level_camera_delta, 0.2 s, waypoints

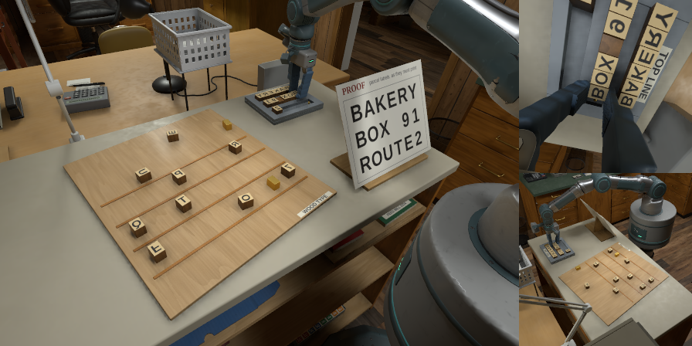R 131 480 969, -1 100 1, -56 -1 83, 26. Base. Camera 514, 2 66 75, 100 -3 0

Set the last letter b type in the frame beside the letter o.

R500501500500501500490 B500500500
